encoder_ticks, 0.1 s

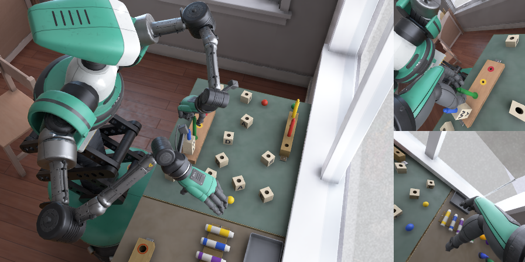R joints 81 63 -38 117 64 -92 40, 562 -267 175, 0 0 -100, 100 0 0, 96, tips 15 -12 123, 21 106 124, 4 106 125, -13 107 122, -28 104 102. L joints 131 16 -106 89 136 -109 -137, 434 42 125, 0 0 -100, 88 -47 0, 22, tips 15 -28 124, 24 -65 126, 7 -66 125, -10 -40 66, -21 -39 60. Torso joints 104. Base. Camera 708 -805 1157, -19 60 -78, 95 31 1
2965,2769,1620,3378,2775,1000,2505,96,15,-12,123,21,106,124,4,106,125,-13,107,122,-28,104,102,3534,2228,844,3060,3591,805,492,22,15,-28,124,24,-65,126,7,-66,125,-10,-40,66,-21,-39,60,104,0,0,2048

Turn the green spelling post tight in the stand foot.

2964,2768,1619,3377,2774,1001,2505,96,15,-12,123,21,106,124,4,106,125,-13,107,122,-28,104,102,3542,2294,819,3068,3679,919,707,22,15,-28,124,24,-66,125,6,-65,126,-10,-40,66,-21,-39,60,105,0,0,2048
